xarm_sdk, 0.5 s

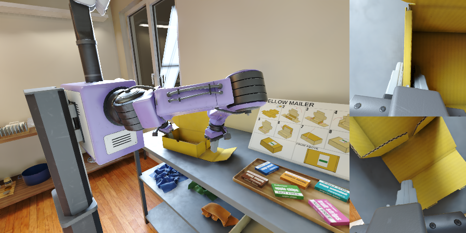R 482 -211 65, 9 18 -98, 97 -22 5, 0. L 474 117 32, 42 7 -91, 4 -100 -6, 20. Base. Camera -155 -670 469, 63 73 -27, 74 -67 -8
right.set_servo_cartesian([481.5, -211.1, 64.7, 177.1, -11.5, 77.8])
right.set_gripper_position(0)
left.set_servo_cartesian([474.3, 117.4, 32.4, -176.3, -24.6, 0.5])
left.set_gripper_position(179)
base.move(0.0, 0.0, 0.0)

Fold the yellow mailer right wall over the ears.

right.set_servo_cartesian([480.1, -267.2, 80.2, 184.4, -15.2, 22.7])
left.set_servo_cartesian([474.3, 114.2, 29.8, -180.7, -22.7, 0.2])
